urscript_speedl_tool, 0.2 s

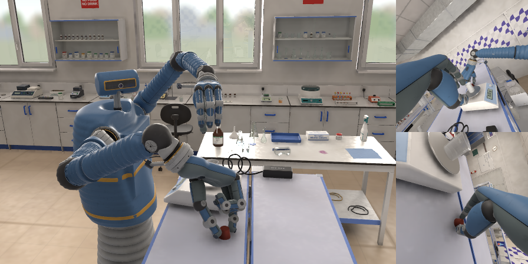R 64 587 932, 23 86 -45, 89 0 46, 10, tips 26 49 199, 29 99 201, 11 70 119, -19 65 106. L 15 414 1351, 1 80 -60, -6 59 80, 37, tips 26 -44 197, 37 -106 199, 7 -106 199, -22 -107 194. Camera 619, -1 31 95, 100 2 0

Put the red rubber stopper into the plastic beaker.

speedl(in_tool([0.000, 0.000, 0.000, 0.00, 0.00, 0.00]), a=5) # right
rq_move(243) # right
set_thumb([0.002, -0.001, -0.004]) # right
set_index([0.001, -0.002, -0.003]) # right
set_middle([0.000, 0.000, -0.009]) # right
set_ring([0.000, -0.001, -0.008]) # right
speedl(in_tool([0.000, 0.000, 0.000, 0.00, 0.00, 0.00]), a=5) # left
rq_move(193) # left
set_thumb([0.000, 0.000, 0.000]) # left
set_index([0.000, 0.000, 0.000]) # left
set_middle([0.000, 0.000, 0.000]) # left
set_ring([0.000, 0.000, 0.000]) # left
